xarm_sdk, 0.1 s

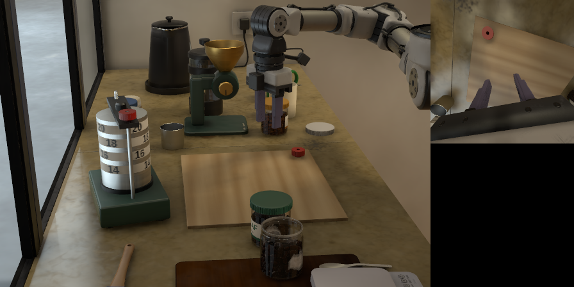R 581 -134 128, 0 1 -100, -60 80 0, 49. Base. Camera 593 1332 620, 7 -93 -35, -100 -7 -2
arm.set_servo_cartesian([580.7, -134.5, 128.2, 179.8, 0.2, -143.1])
arm.set_gripper_position(377)
base.move(0.0, 0.0, 0.0)

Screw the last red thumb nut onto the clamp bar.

arm.set_servo_cartesian([554.1, -161.0, 105.2, 179.8, 0.2, -133.6])
base.move(0.2, 0.1, 0.0)
